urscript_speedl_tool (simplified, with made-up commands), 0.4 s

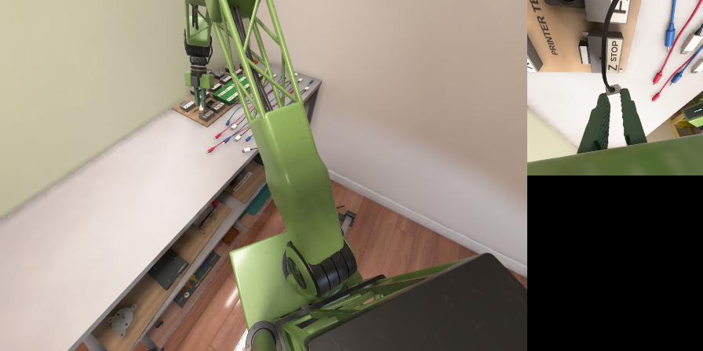R -283 546 752, -11 91 -40, 97 0 -26, 17. Base. Head -20 55. Camera 632, 0 82 57, 100 0 0

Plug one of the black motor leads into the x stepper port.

speedl(in_tool([0.081, -0.045, -0.045, -0.18, 0.47, -0.53]), a=5)
rq_move(254)
set_base([0.000, 0.000, 0.000])
set_head([0.00, 0.00])
